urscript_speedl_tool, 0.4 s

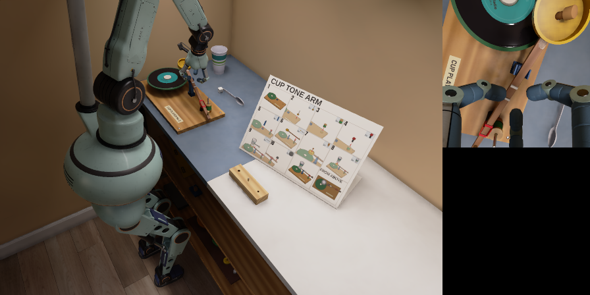R -95 773 1251, -14 96 24, 92 3 40, 30, tips 0 -23 133, 20 11 133, -20 11 133. Base. Camera 1716, 2 69 73, 100 -3 0

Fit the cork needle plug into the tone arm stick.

speedl(in_tool([-0.016, 0.004, 0.041, 0.00, 0.04, 0.00]), a=5)
rq_move(202)
set_thumb([0.000, 0.000, 0.000])
set_index([0.000, 0.000, 0.000])
set_middle([0.000, 0.000, 0.000])
set_base([0.000, 0.000, 0.000])
